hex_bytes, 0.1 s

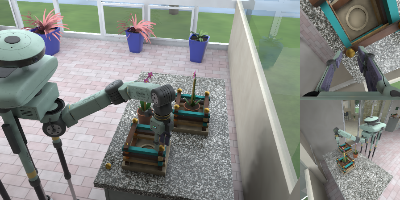R 47 792 774, 0 100 0, 65 0 76, 41. Base. Camera 967, 0 59 81, 100 0 0

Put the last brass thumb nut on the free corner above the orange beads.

85A7BA7A680980A732A8A800800800
